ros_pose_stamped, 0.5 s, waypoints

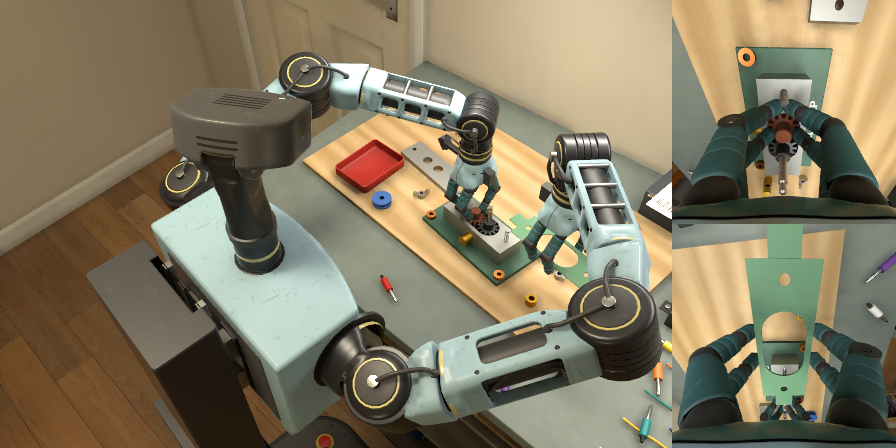R 509 -178 141, 0 0 -100, -100 9 0, 54, tips 19 -34 131, 19 36 131, -19 35 131, -19 -35 131. L 527 33 81, 0 0 -100, 100 -8 0, 0, tips 19 6 132, 19 -8 132, -19 -18 131, -19 17 132. Base. Camera -168 -531 1033, 37 56 -75, 77 -63 -9
right_pose: {position: {x: 0.5093, y: -0.1777, z: 0.1415}, orientation: {x: -0.676, y: 0.737, z: 0.000, w: 0.000}}
right_gripper: {position: 0.0535}
right_thumb: {thumb_x: 0.0185, thumb_y: -0.0342, thumb_z: 0.1308}
right_index: {index_x: 0.0186, index_y: 0.0356, index_z: 0.1314}
right_middle: {middle_x: -0.0186, middle_y: 0.0351, middle_z: 0.1312}
right_ring: {ring_x: -0.0186, ring_y: -0.0349, ring_z: 0.1309}
left_pose: {position: {x: 0.5275, y: 0.0329, z: 0.0806}, orientation: {x: 0.735, y: 0.678, z: 0.003, w: 0.000}}
left_gripper: {position: 0.0000}
left_thumb: {thumb_x: 0.0186, thumb_y: 0.0061, thumb_z: 0.1316}
left_index: {index_x: 0.0186, index_y: -0.0077, index_z: 0.1315}
left_middle: {middle_x: -0.0186, middle_y: -0.0179, middle_z: 0.1314}
left_ring: {ring_x: -0.0186, ring_y: 0.0171, ring_z: 0.1315}
base: {forward: 0.0000, left: 0.0000, turn_left: 0.000}

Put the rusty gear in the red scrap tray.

right_pose: {position: {x: 0.5095, y: -0.1777, z: 0.1415}, orientation: {x: -0.676, y: 0.737, z: 0.000, w: 0.000}}
right_gripper: {position: 0.0509}
right_thumb: {thumb_x: 0.0185, thumb_y: -0.0331, thumb_z: 0.1308}
right_index: {index_x: 0.0186, index_y: 0.0344, index_z: 0.1313}
right_middle: {middle_x: -0.0186, middle_y: 0.0338, middle_z: 0.1311}
right_ring: {ring_x: -0.0186, ring_y: -0.0335, ring_z: 0.1308}
left_pose: {position: {x: 0.5273, y: 0.0336, z: 0.1034}, orientation: {x: 0.735, y: 0.678, z: 0.003, w: 0.000}}
left_thumb: {thumb_x: 0.0186, thumb_y: 0.0041, thumb_z: 0.1294}
left_index: {index_x: 0.0186, index_y: -0.0038, index_z: 0.1294}
left_middle: {middle_x: -0.0186, middle_y: -0.0118, middle_z: 0.1294}
left_ring: {ring_x: -0.0186, ring_y: 0.0109, ring_z: 0.1294}
base: {forward: 0.0000, left: -0.0001, turn_left: -0.001}
